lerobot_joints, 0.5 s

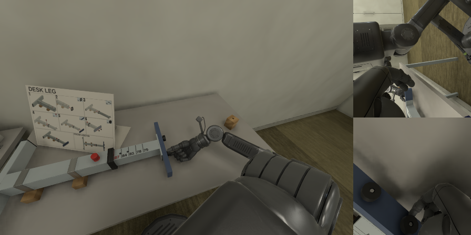R joints -24 50 9 121 94 -58 109, 329 -219 59, 32 95 2, 13 -3 -99, 19, tips 15 23 125, 15 71 126, 7 44 70, -10 42 62, -22 41 57. L joints -49 60 60 111 -46 104 31, 215 391 174, 49 -57 -66, 77 64 1, 81, tips 15 2 124, 23 -94 125, 6 -95 125, -10 -41 66, -22 -40 59. Torso joints 285. Base. Head -37 42. Camera 77 -50 579, 56 -45 -70, -61 -79 3
{"right_j1.pos": -23.7, "right_j2.pos": 49.8, "right_j3.pos": 8.9, "right_j4.pos": 120.9, "right_j5.pos": 93.9, "right_j6.pos": -57.6, "right_j7.pos": 109.2, "right_grip.pos": 20, "right_thumb_x.pos": 14.7, "right_thumb_y.pos": 23.3, "right_thumb_z.pos": 124.8, "right_index_x.pos": 15.5, "right_index_y.pos": 70.9, "right_index_z.pos": 125.5, "right_middle_x.pos": 6.7, "right_middle_y.pos": 44.5, "right_middle_z.pos": 69.7, "right_ring_x.pos": -10.0, "right_ring_y.pos": 42.1, "right_ring_z.pos": 62.2, "right_little_x.pos": -22.0, "right_little_y.pos": 40.7, "right_little_z.pos": 56.8, "left_j1.pos": -49.0, "left_j2.pos": 59.9, "left_j3.pos": 60.3, "left_j4.pos": 111.3, "left_j5.pos": -46.0, "left_j6.pos": 104.1, "left_j7.pos": 31.2, "left_grip.pos": 85, "left_thumb_x.pos": 14.5, "left_thumb_y.pos": 1.7, "left_thumb_z.pos": 123.9, "left_index_x.pos": 23.3, "left_index_y.pos": -94.4, "left_index_z.pos": 125.3, "left_middle_x.pos": 6.4, "left_middle_y.pos": -95.1, "left_middle_z.pos": 125.1, "left_ring_x.pos": -9.8, "left_ring_y.pos": -40.5, "left_ring_z.pos": 66.2, "left_little_x.pos": -21.6, "left_little_y.pos": -39.6, "left_little_z.pos": 59.0, "t1.pos": 284.7, "forward.pos": 0.0, "left.pos": 0.0, "turn_left.pos": 0.0, "pan.pos": -37.4, "tilt.pos": 42.3}

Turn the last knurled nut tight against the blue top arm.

{"right_j1.pos": -23.7, "right_j2.pos": 49.8, "right_j3.pos": 8.9, "right_j4.pos": 120.8, "right_j5.pos": 93.9, "right_j6.pos": -57.7, "right_j7.pos": 109.1, "right_grip.pos": 2, "right_thumb_x.pos": 0.4, "right_thumb_y.pos": 36.3, "right_thumb_z.pos": 124.1, "right_index_x.pos": 29.8, "right_index_y.pos": 58.7, "right_index_z.pos": 124.3, "right_middle_x.pos": 6.7, "right_middle_y.pos": 44.5, "right_middle_z.pos": 69.8, "right_ring_x.pos": -10.0, "right_ring_y.pos": 42.1, "right_ring_z.pos": 62.2, "right_little_x.pos": -21.8, "right_little_y.pos": 40.7, "right_little_z.pos": 56.9, "left_j1.pos": -49.0, "left_j2.pos": 60.0, "left_j3.pos": 60.3, "left_j4.pos": 111.3, "left_j5.pos": -46.0, "left_j6.pos": 104.1, "left_j7.pos": 31.2, "left_grip.pos": 85, "left_thumb_x.pos": 14.6, "left_thumb_y.pos": 2.5, "left_thumb_z.pos": 124.1, "left_index_x.pos": 23.3, "left_index_y.pos": -95.3, "left_index_z.pos": 125.3, "left_middle_x.pos": 6.4, "left_middle_y.pos": -95.7, "left_middle_z.pos": 125.3, "left_ring_x.pos": -9.9, "left_ring_y.pos": -40.6, "left_ring_z.pos": 66.4, "left_little_x.pos": -21.3, "left_little_y.pos": -39.5, "left_little_z.pos": 58.4, "t1.pos": 284.7, "forward.pos": 0.0, "left.pos": 0.0, "turn_left.pos": 0.0, "pan.pos": -37.3, "tilt.pos": 42.3}
